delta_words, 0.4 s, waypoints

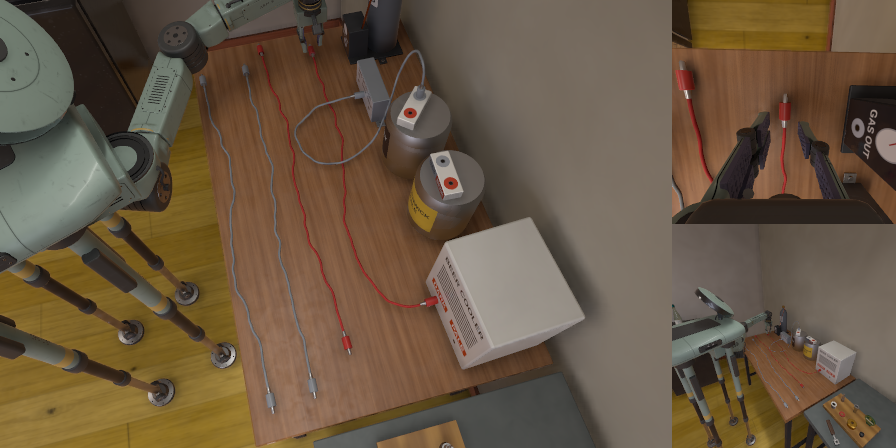R -80 1035 1100, -3 99 12, 96 0 27, 36. Base. Camera 1100, -1 90 43, 100 1 0

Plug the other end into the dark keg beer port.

R right 2 down 43 away 2 cw 2 close 8 B500500500
